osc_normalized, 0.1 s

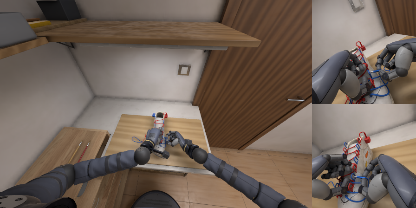R 456 -29 935, 7 87 -48, 99 -10 -3, 0, tips 18 36 106, 19 53 108, 7 44 67, -10 41 59, -22 41 54. L 459 5 950, 38 -28 -88, -91 7 -41, 5, tips 17 -32 106, 18 -61 108, 7 -43 74, -10 -40 66, -22 -39 59. Base. Camera 132 6 1560, 71 6 -70, 8 -100 0

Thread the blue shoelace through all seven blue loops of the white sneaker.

[0.002, 0.018, 0.005, 0.004, 0.002, 0.000, 1.00, 0.000, 0.000, 0.000, 0.000, 0.000, 0.000, 0.000, 0.000, 0.000, 0.000, 0.000, 0.000, 0.000, 0.000, 0.000, 0.000, -0.003, 0.000, 0.000, 0.000, 0.000, 0.89, 0.000, 0.000, 0.000, 0.000, 0.000, 0.000, 0.000, 0.000, 0.000, 0.000, 0.000, 0.000, 0.000, 0.000, 0.000, 0.000, 0.000, 0.000]
